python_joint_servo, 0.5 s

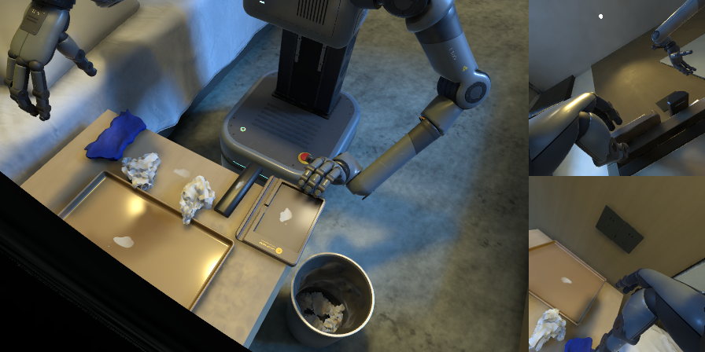R joints 45 51 -20 117 48 -100 46, 595 -209 238, 0 0 -100, 100 0 0, 96, tips 17 -13 122, 29 106 124, 6 107 125, -18 107 121. L joints -15 47 -38 93 -131 -76 164, 422 206 7, 99 -16 0, 0 -1 -100, 33, tips 17 -22 123, 26 -72 125, 6 -71 125, -15 -71 121. Torso joints 275. Camera 853 303 696, -51 -23 -83, -49 87 5
right.servo_j([0.789, 0.886, -0.356, 2.048, 0.830, -1.752, 0.803])
right.gripper.move(0.096)
right.move_thumb(0.017, -0.013, 0.122)
right.move_index(0.029, 0.106, 0.124)
right.move_middle(0.006, 0.107, 0.125)
right.move_ring(-0.018, 0.107, 0.121)
left.servo_j([-0.262, 0.829, -0.656, 1.631, -2.292, -1.327, 2.854])
left.gripper.move(0.033)
left.move_thumb(0.017, -0.022, 0.123)
left.move_index(0.026, -0.072, 0.125)
left.move_middle(0.006, -0.071, 0.125)
left.move_ring(-0.015, -0.071, 0.121)
torso.move(0.275)

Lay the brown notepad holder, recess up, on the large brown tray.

left.servo_j([-0.229, 0.816, -0.656, 1.603, -2.284, -1.311, 2.862])
left.gripper.move(0.020)
left.move_thumb(0.017, -0.029, 0.123)
left.move_index(0.026, -0.065, 0.124)
left.move_middle(0.006, -0.063, 0.125)
left.move_ring(-0.014, -0.063, 0.121)
